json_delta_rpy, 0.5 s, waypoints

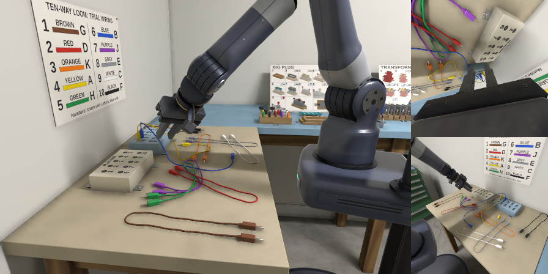R 527 187 137, 63 -24 -74, 58 78 24, 24. Base. Camera 193 771 349, 33 -89 -32, -94 -35 -1

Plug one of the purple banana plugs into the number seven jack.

{"arm": {"position": {"x": -39.6, "y": 49.3, "z": -55.0}, "rotation": {"roll": -14.0, "pitch": 0.7, "yaw": 28.0}}, "base": {"forward": 0.5, "left": -0.3, "turn_left": 0.0}}
